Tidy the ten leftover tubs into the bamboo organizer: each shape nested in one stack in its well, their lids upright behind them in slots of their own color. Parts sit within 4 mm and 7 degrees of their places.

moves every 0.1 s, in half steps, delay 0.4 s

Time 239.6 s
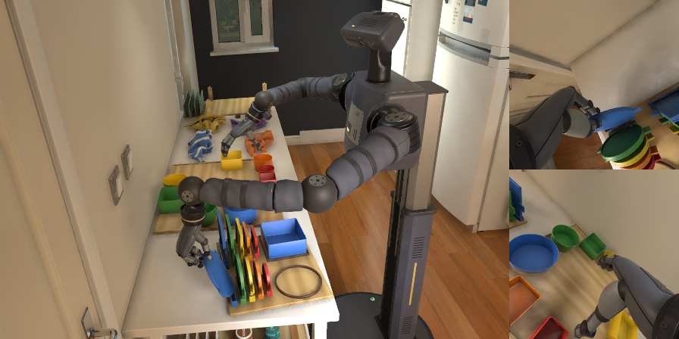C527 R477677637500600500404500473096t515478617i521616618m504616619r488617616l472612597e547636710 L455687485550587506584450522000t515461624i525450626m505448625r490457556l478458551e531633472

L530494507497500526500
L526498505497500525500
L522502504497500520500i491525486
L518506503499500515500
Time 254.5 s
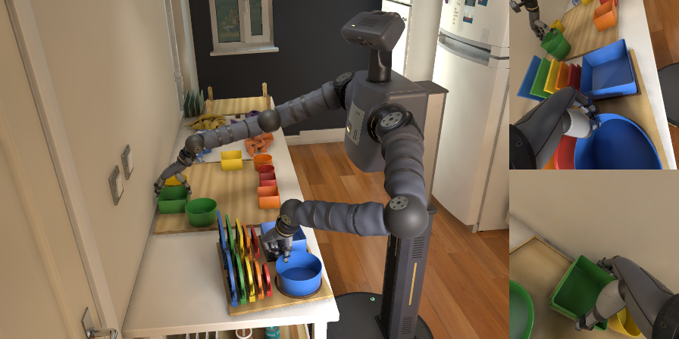C527 R408708617500600500400501495096t516485622i521610622m504609624r487609620l473600605e506651650 L510709511512599489558485420000t515461624i523448625m506448625r490457556l478458551e574634446

Lt500508500l500501503
Lr500502507l501502506
Lr500501503l501500503
Li500499500l500500503
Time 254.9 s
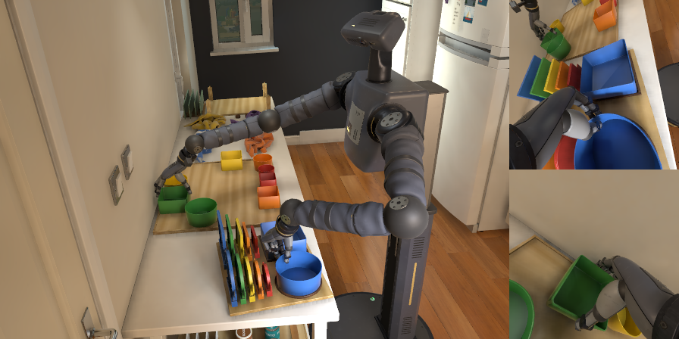C527 R408708617501600500400501495096t516485622i521610622m504609624r487609620l473600605e506651650 L510709511512599489558484420006t515464624i524444625m506444625r490457556l478458551e573634446

Lr500500502l500500502
hold
hold
L500496500r500500502l501500501
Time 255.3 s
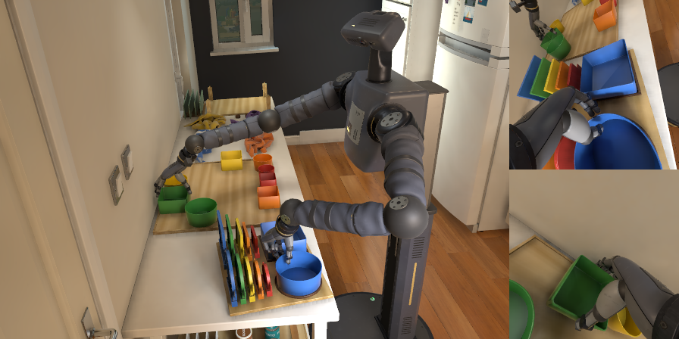C527 R408708617501600500400501495096t515485622i521610622m504609624r487609620l473600605e506651650 L510709511512599489558484420022t515472624i524435625m506435625r490459562l478460557e573634446

L500474500r500500502
L497448497
L491434479506502502500l500501501
L483434460513502505500
L472446432522504510500
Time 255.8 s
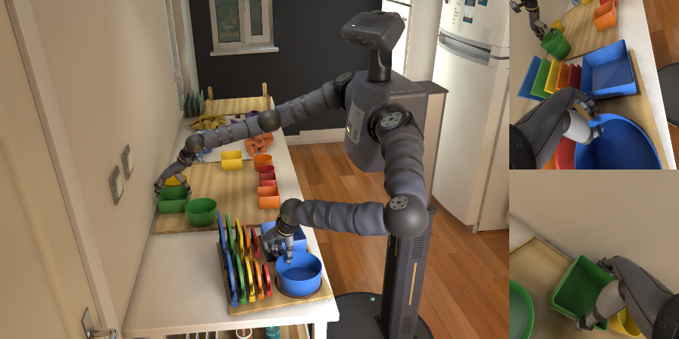C527 R408708617501600500400501495096t515485622i521610622m504609624r487609621l473600605e506651650 L510708511512599489558484420022t515472624i524435625m506435625r490459564l479460559e574634446

L461460411527504512500
Rt499508502r501496501 L458466401531504514500
L458466401532504516500
L460466406530504516500
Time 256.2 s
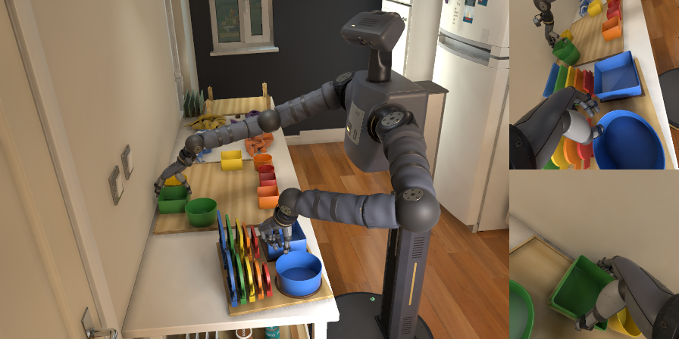C527 R408708617500600500400500495096t516485622i521610622m504609624r487609621l473600605e506651650 L507695505509600496557492418022t515472624i524435625m506435625r490459566l479461560e578629444

L463468416527506514500
L469474433521504512500
L479484454516502508500
L489492479
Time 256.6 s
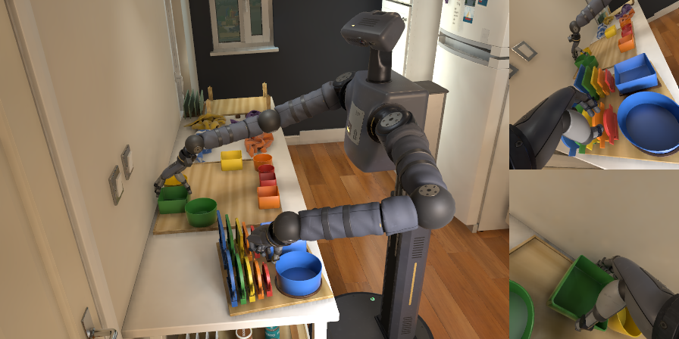C527 R408708617500600500400500495096t515485621i521610622m504609624r488609621l473600604e506651650 L498687484498598519554517418022t515472624i524435625m506435625r490459566l479461560e585626443

L498498495
hold
hold
hold
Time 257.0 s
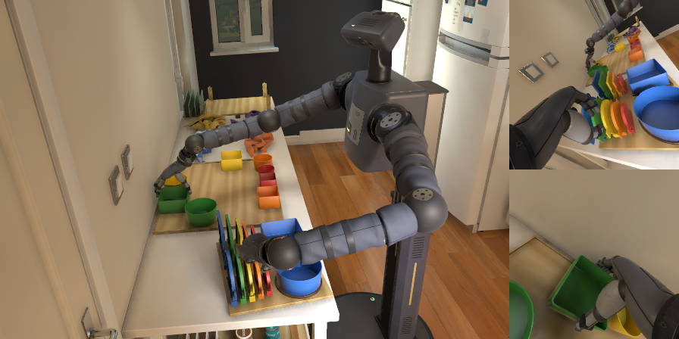C527 R408708617501600500400501495096t515485621i521610622m504609624r488609621l473600604e506651650 L492682472491594533550533420022t515472624i524435625m506435625r490459566l479461560e582628444

hold
L498502499
hold
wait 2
R506476500
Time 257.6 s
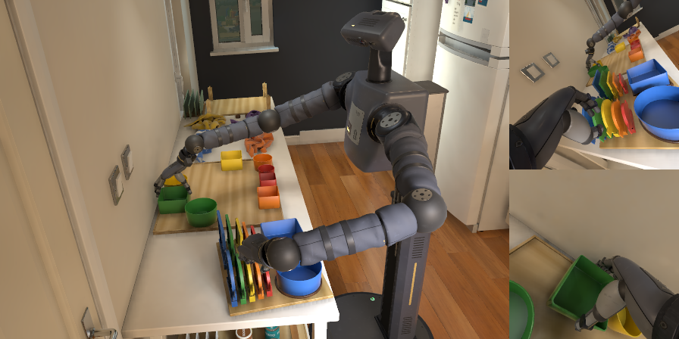C527 R408708617501600500400501495096t515485622i521610622m504609624r488609621l473601604e506651650 L492682472491594533550533420022t515472624i524435625m506435625r490459566l479461560e582629444

R513448500e502486539
R518426503 Le498494499
R525418503
R536418494
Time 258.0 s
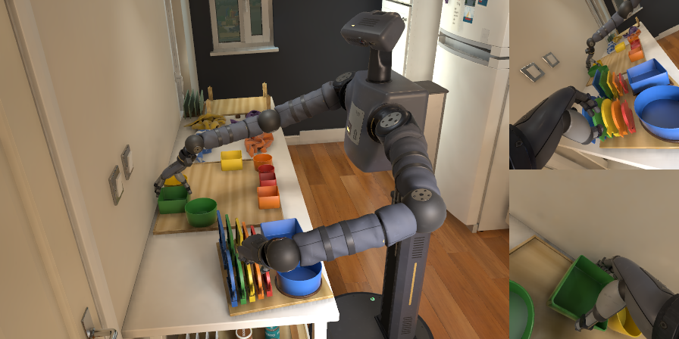C527 R408708617501600500400501495096t516485622i521610622m504609624r488609621l473601604e506651650 L492682471491594533550533420022t515472624i524435625m506435625r490459566l479461560e581629444

R549426482
R567440469500498500500
R580452462500496500500
R586458459
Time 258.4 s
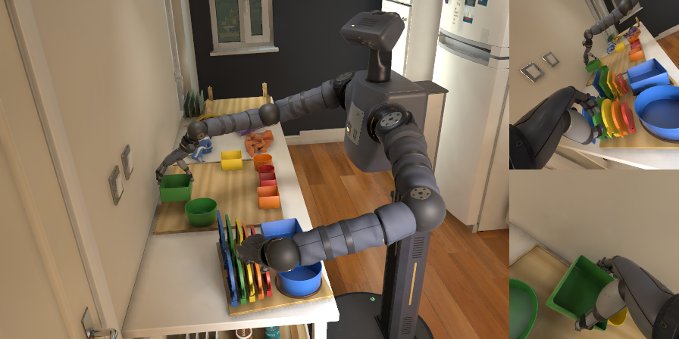C527 R413692617500600500400500495096t516485622i521610622m504609624r488609621l473601604e506647659 L492682472491594533550533420022t515472624i524435625m506435625r490459566l479461560e581628444

R586458457499496497500e507494522
R586460457499496497500
R585460455
R586464453501496498500
